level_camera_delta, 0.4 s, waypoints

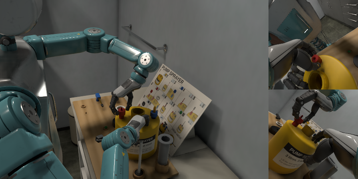R 49 545 674, 27 83 48, 40 -55 73, 70, tips 15 4 124, 23 90 125, 7 90 125. L -28 493 754, 0 100 0, 86 0 52, 36, tips 16 -22 124, 24 -72 125, 6 -73 125. Base. Camera 696, 2 47 88, 100 -5 0

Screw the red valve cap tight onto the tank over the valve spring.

R500510499497500502485t500500500i500500500m500487500 L499501501500402499500t500500500i499499500m500500500 B500500500
